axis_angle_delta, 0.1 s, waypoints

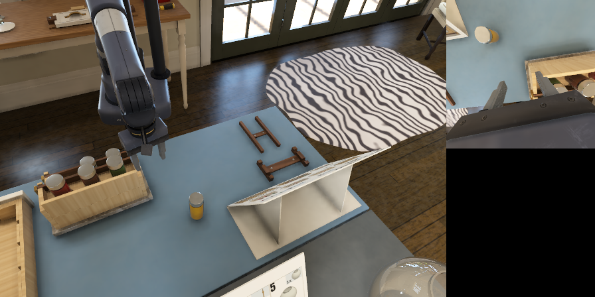R 547 100 210, 0 0 -100, 39 -92 0, 64. Base. Camera 1051 166 820, -63 18 -75, 21 98 5

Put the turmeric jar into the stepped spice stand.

position: 2.9 5.5 -1.6; rotation: 0.15 -0.13 -0.98 3.3
